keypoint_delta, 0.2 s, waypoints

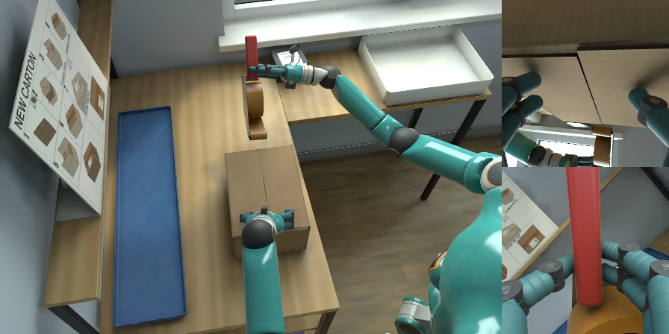R -10 874 989, -99 -14 1, -9 67 74, 16, tips 0 -16 144, 12 17 146, -12 17 145. L 29 990 555, 12 76 64, -99 7 10, 79, tips 0 49 145, 12 -47 147, -12 -48 147. Base. Camera 1144, -2 81 58, 100 2 0

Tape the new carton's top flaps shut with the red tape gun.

R498501500499511511501491489t500524488i500478491m500481492 L500519500495503496505501496t500505500i500498501m500500500 B500500500
